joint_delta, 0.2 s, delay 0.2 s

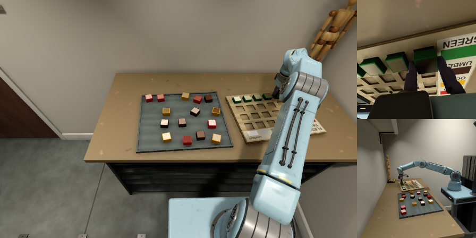R joints 31 67 5 42 -30 85 -58, 678 -340 51, -1 0 -100, 12 -99 -1, 35. Torso joints 480. Base. Camera 17 183 662, 63 -1 -78, -2 -100 0

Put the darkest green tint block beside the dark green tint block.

R501508501506505481508465 B500500500
